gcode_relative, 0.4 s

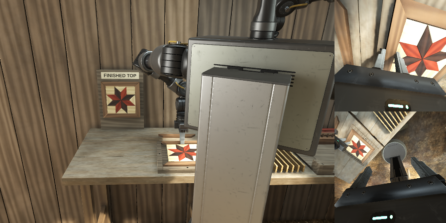R 317 13 453, 0 0 -100, 0 -100 0, 110. L 416 376 46, 0 0 -100, -86 -51 0, 26. Base. Camera -673 -91 654, 83 43 -35, 46 -89 2

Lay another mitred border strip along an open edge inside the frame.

T2 G91 G1 X0.5 Y0.3 Z-1.7 A0.0 B0.0 C-0.3 S41.4
